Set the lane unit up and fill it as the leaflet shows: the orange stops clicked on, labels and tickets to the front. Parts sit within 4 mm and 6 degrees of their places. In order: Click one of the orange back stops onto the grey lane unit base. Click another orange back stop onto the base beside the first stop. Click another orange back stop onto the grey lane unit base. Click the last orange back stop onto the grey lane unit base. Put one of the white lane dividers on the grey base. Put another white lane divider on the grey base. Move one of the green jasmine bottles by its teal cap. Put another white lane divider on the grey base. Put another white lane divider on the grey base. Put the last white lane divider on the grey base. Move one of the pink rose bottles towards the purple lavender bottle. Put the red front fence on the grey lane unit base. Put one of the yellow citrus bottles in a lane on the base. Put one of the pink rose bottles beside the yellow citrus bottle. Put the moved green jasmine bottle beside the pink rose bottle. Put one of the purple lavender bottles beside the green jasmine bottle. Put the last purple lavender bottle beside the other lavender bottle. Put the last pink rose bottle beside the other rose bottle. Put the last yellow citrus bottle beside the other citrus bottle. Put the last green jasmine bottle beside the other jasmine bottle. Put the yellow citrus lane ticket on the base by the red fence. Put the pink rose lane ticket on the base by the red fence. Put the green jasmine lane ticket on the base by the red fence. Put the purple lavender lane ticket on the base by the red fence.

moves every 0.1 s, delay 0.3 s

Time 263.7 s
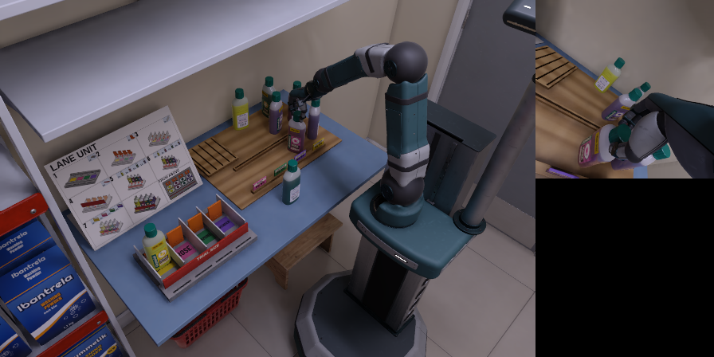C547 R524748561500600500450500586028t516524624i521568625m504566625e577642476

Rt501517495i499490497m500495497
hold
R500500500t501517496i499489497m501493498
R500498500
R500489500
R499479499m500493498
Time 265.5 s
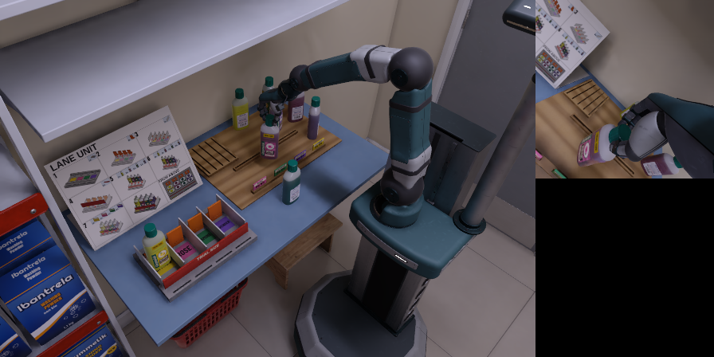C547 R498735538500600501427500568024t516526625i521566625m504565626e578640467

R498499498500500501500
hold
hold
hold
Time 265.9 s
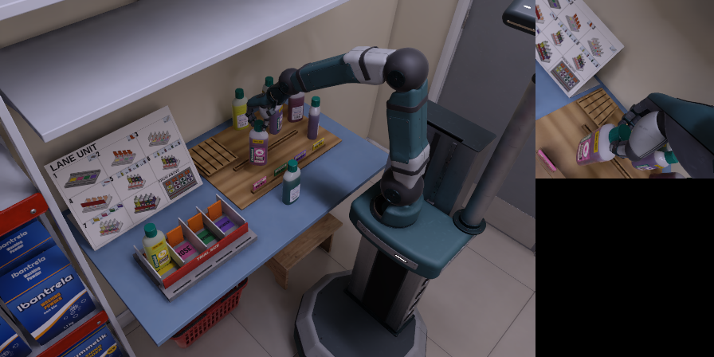C547 R490735531501600500422501563024t516526625i521566625m504565626e575641467

hold
hold
hold
hold
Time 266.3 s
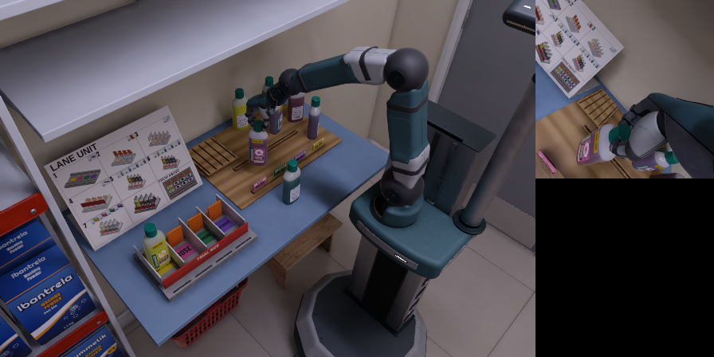C547 R490735531500600500422500563024t516526625i521566625m504565626e575641467

hold
hold
hold
R494495491500497500500
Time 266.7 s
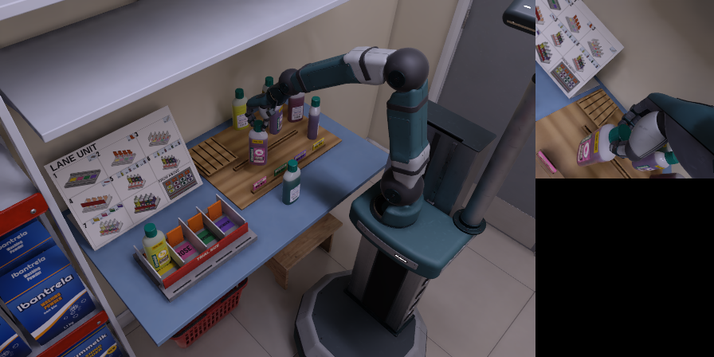C547 R490735531500600500422500563024t516526625i521566625m504565626e575641467

R487491480500494500500
R479488466501490500500
R473487455501487500500
R467487448500485499500
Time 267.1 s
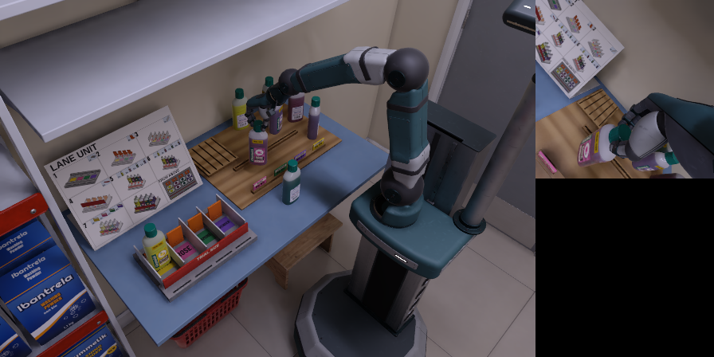C547 R489734530500600500421500562024t516526625i521566625m504565626e576641467

R465487444500484499500
R463487443501484500500
R463486442501484500500
R462485442501484500500
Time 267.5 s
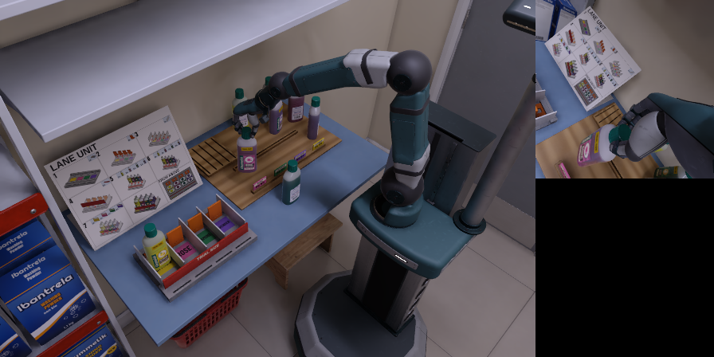C547 R479729514501600501412500548024t516526625i521566625m504565626e576640463

R461486442501484500500
R462491442501484500500
R462496441501485500500
R463502441501486500500
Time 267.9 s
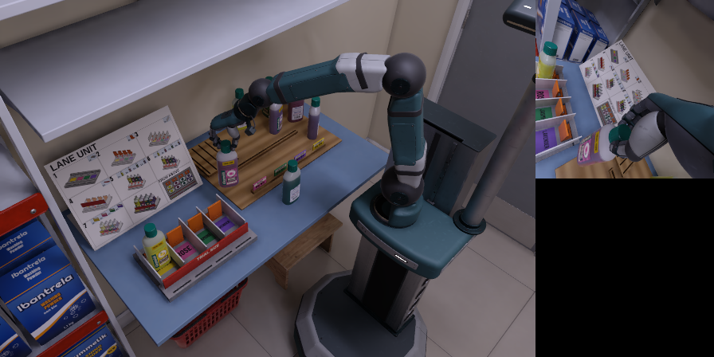C547 R464724492501600503403500526024t516526625i521566625m504565626e572641461

R464505442501487500500
R467507445501488500500
R471507450500489501500
R476508458500492501500
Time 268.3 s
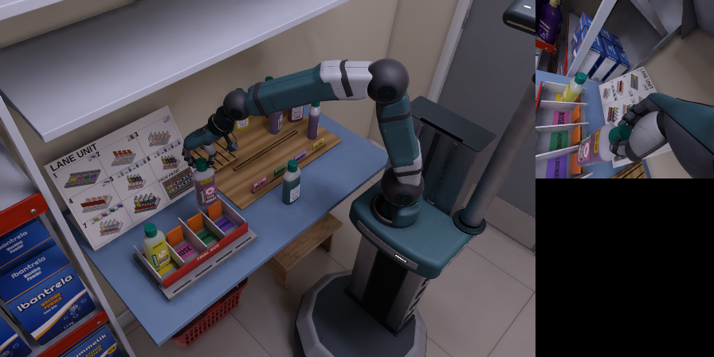C547 R449722470501600505400500505024t516526625i521566625m504565626e562644459

R481507466500494501500
R487506477500496500500
R492505485500497500500
R497503492
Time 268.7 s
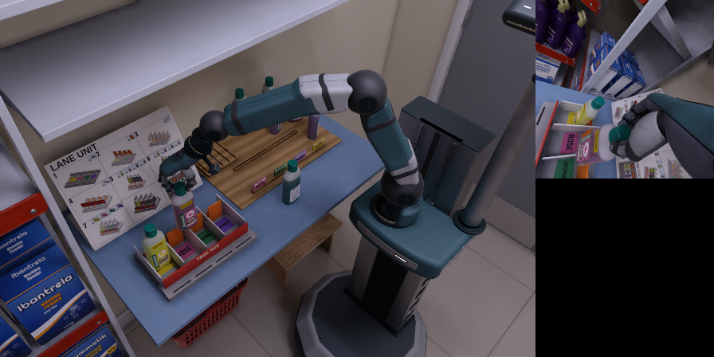C547 R437725450500600507401500490024t516526625i521566625m504565626e550648455

hold
hold
hold
hold
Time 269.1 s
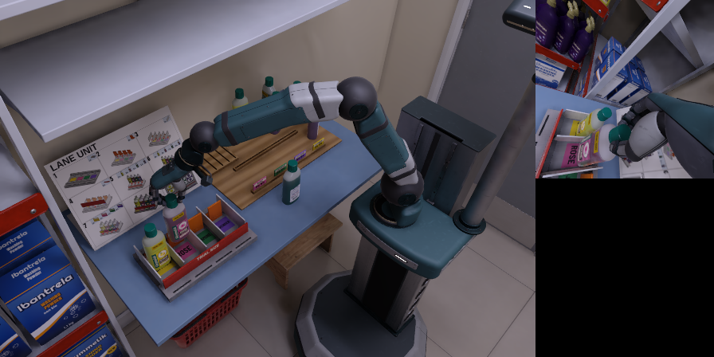C547 R433728444500600507401501485024t516526625i521566625m504565626e546651453

hold
hold
hold
hold
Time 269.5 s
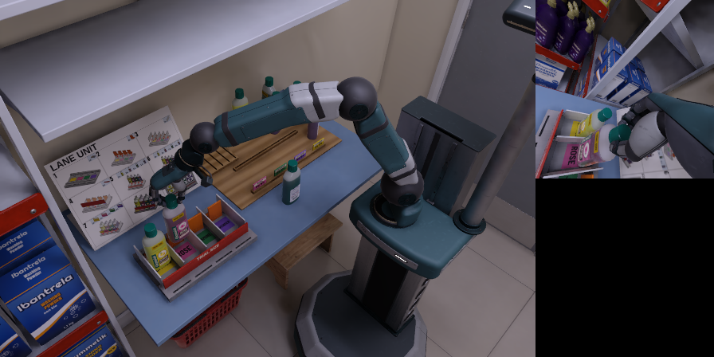C547 R433728443499600507401500485024t516526625i521566625m504565626e546651453

hold
hold
hold
hold
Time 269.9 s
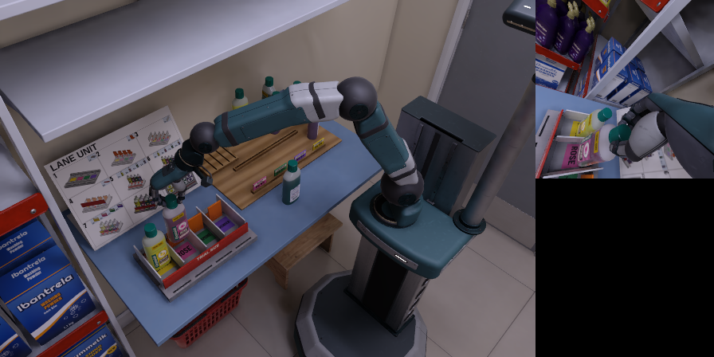C547 R433728443499600507401500485024t516526625i521566625m504565626e546651453

hold
hold
hold
hold
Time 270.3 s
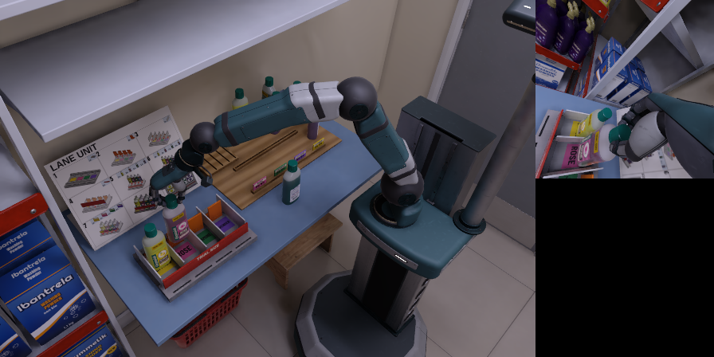C547 R433728443499600507401500485024t516526625i521566625m504565626e546651453

hold
hold
R501506501501499500500
R501513501
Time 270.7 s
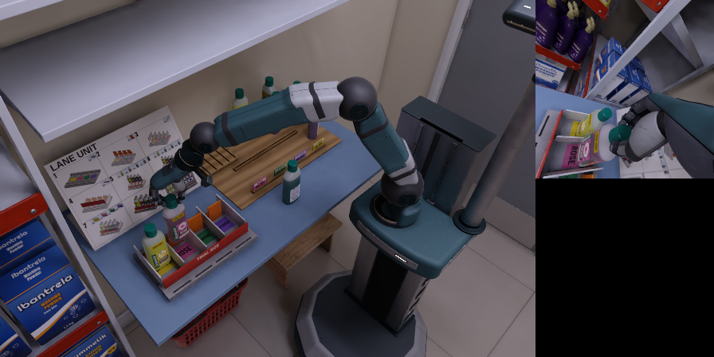C547 R433728443499600507401500485024t516526625i521566625m504565626e546651453

R501517501
R500517501
R499519501
R498522502
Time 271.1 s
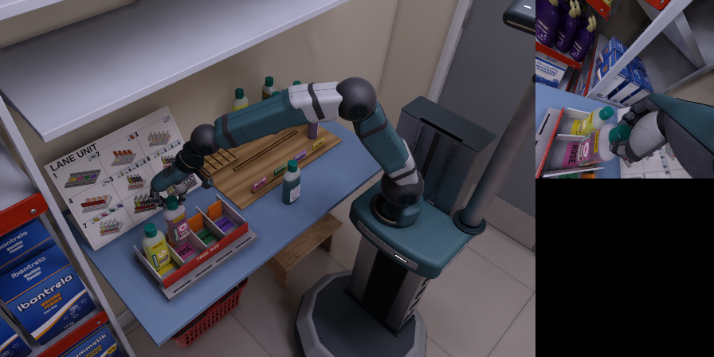C547 R433730444499600507401501484024t516526625i521566625m504565626e545651453

R497524503
R497522503
R498518501t500517495m501492497
R499513500
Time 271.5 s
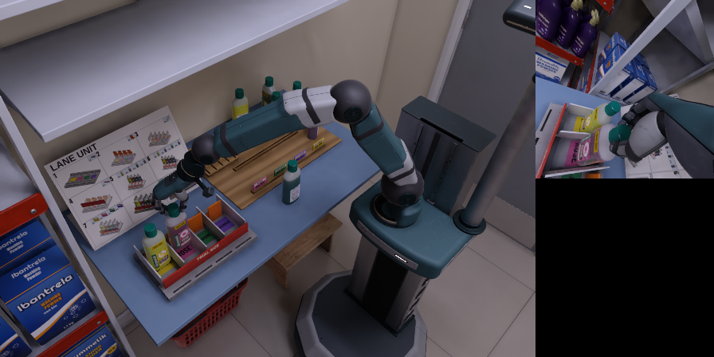C547 R432739444500600508401501484024t516526625i521566625m504565626e542653453

R500506500
hold
R501500500
hold
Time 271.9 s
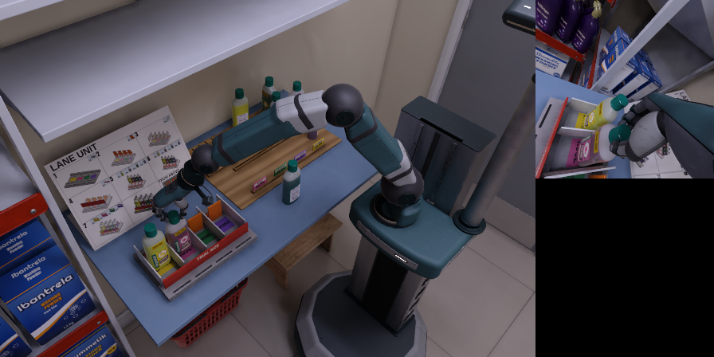C547 R431747445499600508401501485024t515526625i521566625m504565626e539655453

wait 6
R500501501t500509498i500495499m500496499
Rt501500500i500499500m500499500
R500501500t500498500i500502500m500502500
Rt500496500i500504500m500504500
Rt500491500i500511500m500513500
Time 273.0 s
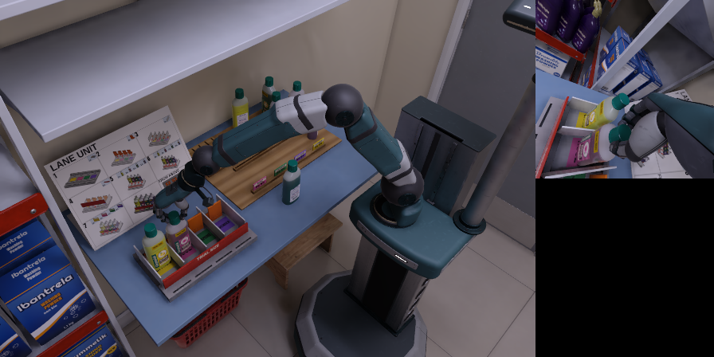C547 R432747445499600508401500485025t515525625i521566625m504565626e539656453

Rt500490499i500511500m500513499
Rt500494500i500507500m500509499
Rt500499500m500503500
hold
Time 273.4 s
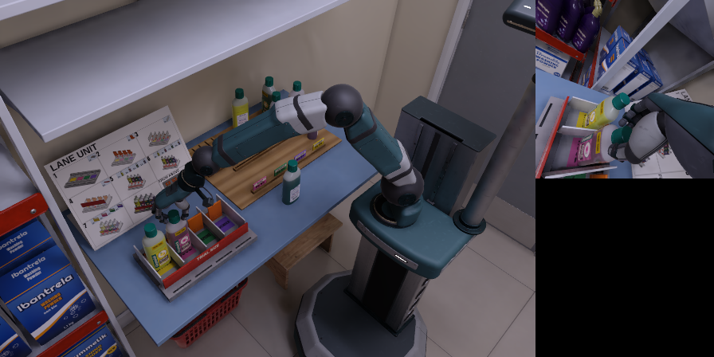C547 R432748445499600508401501485039t515519625i521573625m504573626e539656453

Rm500499500
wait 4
R500492500500501500500
R500479501499501500500
R504471504494510498500
R511473510485524494500
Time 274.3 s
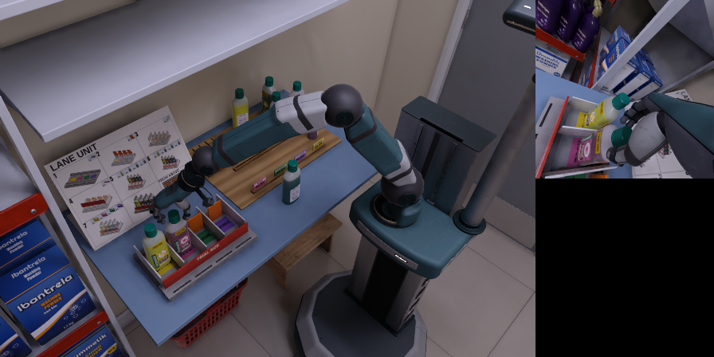C547 R432748445499600508401501485047t515516625i521578625m504578625e539656453

R517479515478536491500
R520485518476541490500
R523490519477543491500
R527493520478544491500
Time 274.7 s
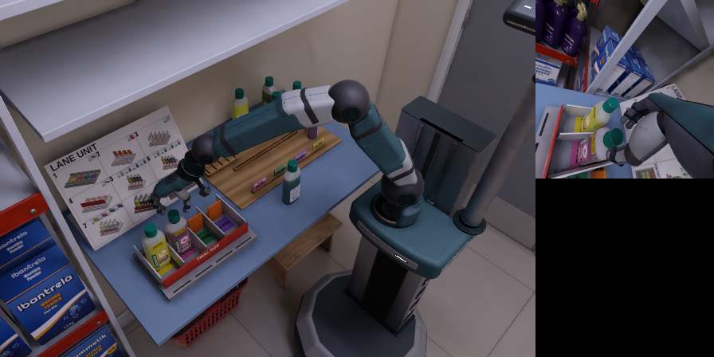C547 R434738446503600497400503500047t515516625i521578625m504578625e543653454

R531495521479544492500
R533498523481544492500
R536500522482545492500
R537501522483546492500
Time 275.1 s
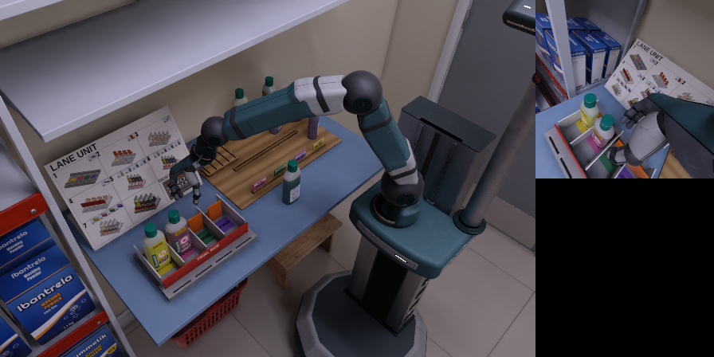C547 R443733452503592462419524553047t515516625i521578625m504578625e550648457

R539500520484546492500
R539500518485546491500
R538499516487544491500
R535498514489540492500
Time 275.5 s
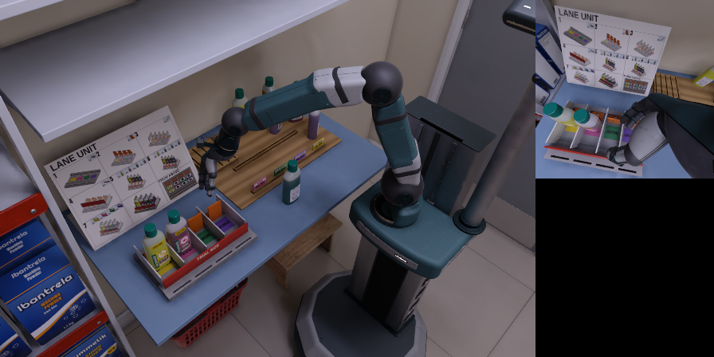C547 R457732460480580443468549581047t515516625i521578625m504578625e561644458

R526498510493529494500
R513499505497514497500
hold
R499501501
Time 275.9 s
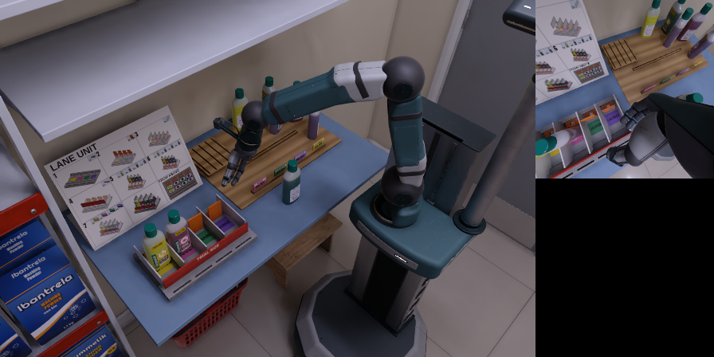C547 R471731466454573450524565572047t515516625i521578625m504578625e572641458

hold
hold
B499500500
B491500500
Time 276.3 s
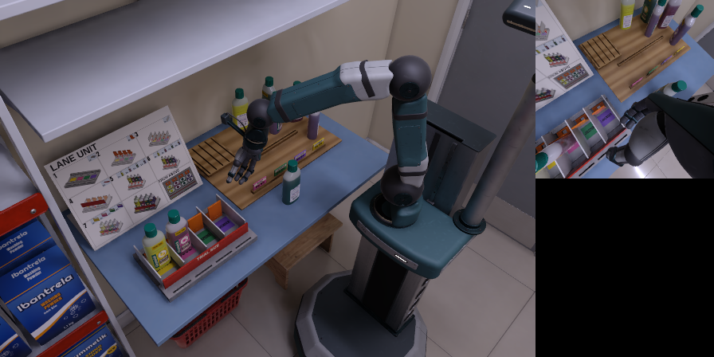C547 R474731467450573453534566567047t515516625i521578625m504578625e574640458

B477500500
B461500501
B449500501
B443500501
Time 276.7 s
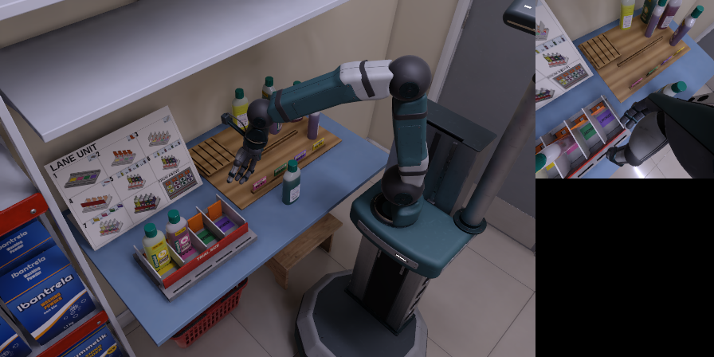C547 R475732468450573454534566567047t515516625i521578625m504578625e575640459

B444500501
B450500501
B461500501
B477500501
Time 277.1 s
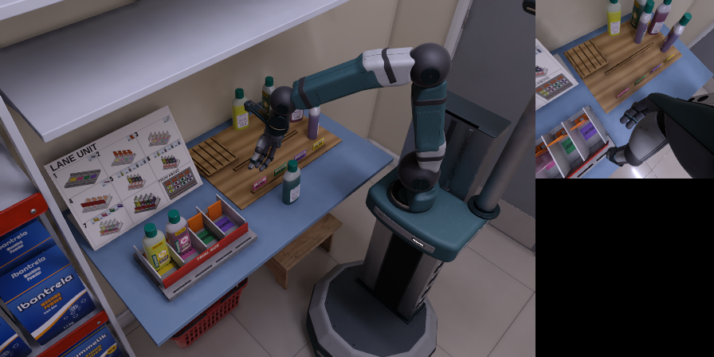C547 R491731483450573453534566567047t515516625i521578625m504578625e589640471

hold
hold
hold
hold
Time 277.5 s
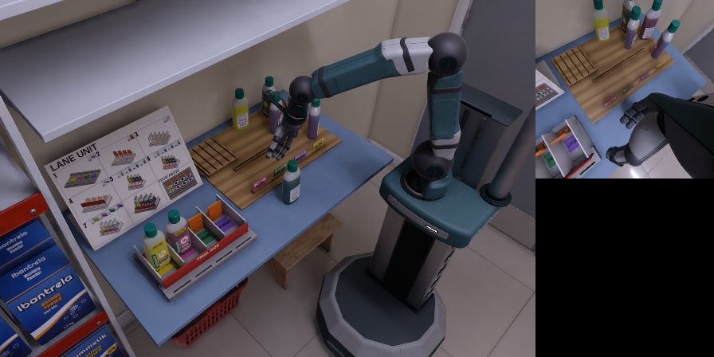C547 R502731492450573453534566567047t515516625i521578625m504578625e601640483

hold
hold
hold
hold
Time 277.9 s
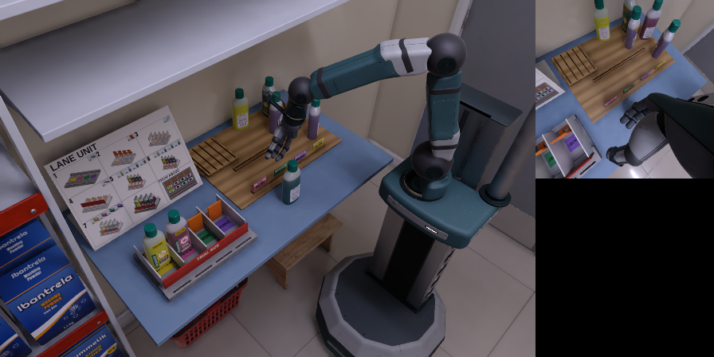C547 R501731492450573453534566567047t515516625i521578625m504578625e601640483

R504495501498507499500t500498500i500501500m500501500
R508492502497515497500
R514492504495525496500
R519495506494533495500i500501500m500501500
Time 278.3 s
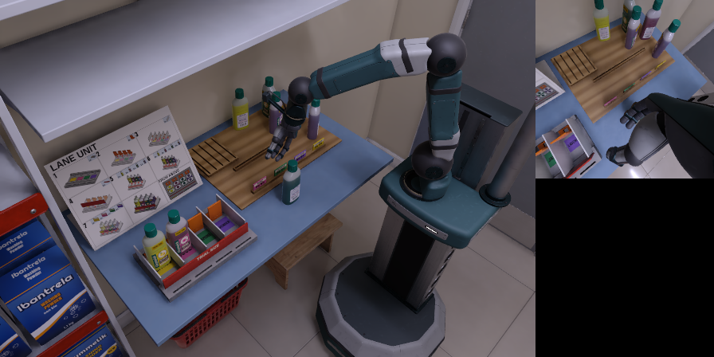C547 R501731492450573453534566567047t515516625i521578625m504578625e601640483

R526503510494537495500
R530511513495538495500
R530520512496536494500
R525524509497531493500
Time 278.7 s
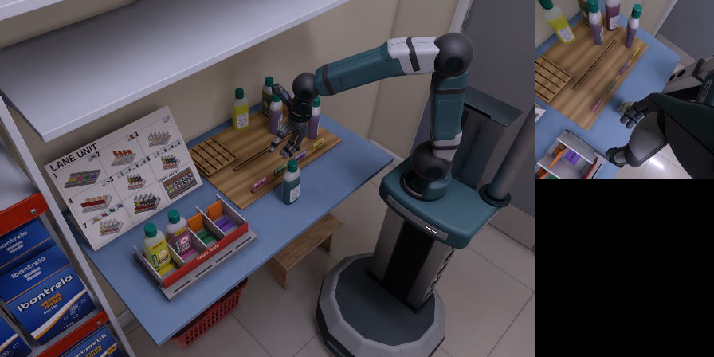C547 R507728494439573470560567543050t515514625i521579625m504579625e605640482

R516523504498522493500
R507518501499513495500
R503510500
R501504500500501499500
